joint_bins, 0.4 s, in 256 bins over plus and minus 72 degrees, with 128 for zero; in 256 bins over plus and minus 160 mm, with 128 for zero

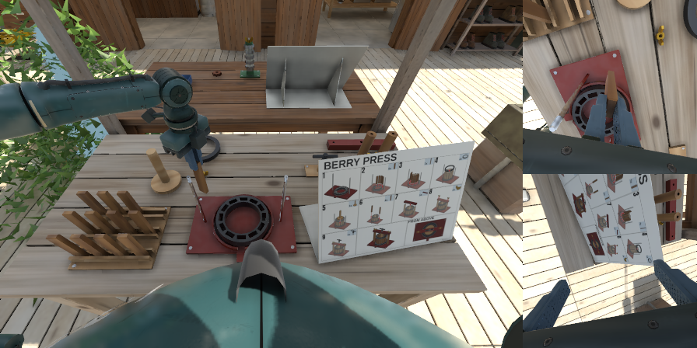R joints 132 103 -102 121 -89 100 -75, 338 -459 393, 35 1 -94, 93 7 35, 110. L joints 90 36 -100 88 90 -81 -66, 510 174 211, 0 1 -100, 88 -48 -1, 11. Torso joints 459. Base. Head 0 49. Camera 108 0 624, 66 0 -75, 0 -100 0

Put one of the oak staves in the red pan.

128 128 127 128 127 127 128 255 128 107 130 123 129 126 115 0 130 128 128 128 128 128
